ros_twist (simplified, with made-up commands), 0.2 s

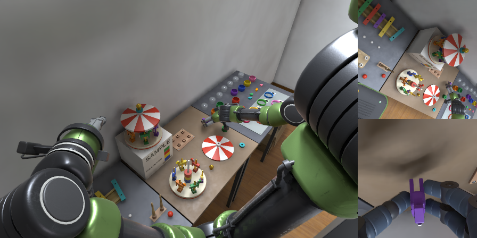R 603 -311 45, 63 9 -77, 5 99 15, 10, tips 0 -14 145, 12 14 146, -12 13 147. L 437 368 562, 52 -27 -81, 44 -73 52, 126, tips 0 75 145, 12 -74 147, -12 -74 147. Base. Camera 123 457 934, 48 -53 -70, -75 -67 0

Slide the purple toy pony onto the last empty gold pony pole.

right_twist: {linear: {x: -0.053, y: 0.080, z: 0.030}, angular: {x: 0.40, y: -0.05, z: -1.31}}
right_gripper: {position: 0.000}
right_thumb: {thumb_x: 0.000, thumb_y: 0.008, thumb_z: 0.000}
right_index: {index_x: 0.000, index_y: -0.008, index_z: -0.004}
right_middle: {middle_x: 0.000, middle_y: -0.005, middle_z: -0.001}
left_twist: {linear: {x: 0.000, y: 0.000, z: 0.000}, angular: {x: 0.00, y: 0.00, z: 0.00}}
left_gripper: {position: 0.126}
left_thumb: {thumb_x: 0.000, thumb_y: 0.000, thumb_z: 0.000}
left_index: {index_x: 0.000, index_y: 0.000, index_z: 0.000}
left_middle: {middle_x: 0.000, middle_y: 0.000, middle_z: 0.000}
cmd_vel: {linear: {x: 0.000, y: 0.000}, angular: {z: 0.00}}
